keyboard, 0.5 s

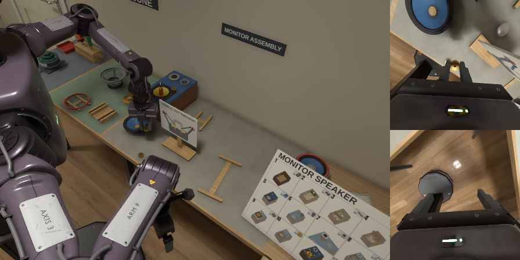R -84 787 361, 0 100 0, 45 0 -89, 110. L -193 844 841, 1 100 0, 100 -1 -7, 22. Base. Camera 979, 1 71 70, 100 -2 0

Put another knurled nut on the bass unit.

L> a17 r53 w92 q3 x9
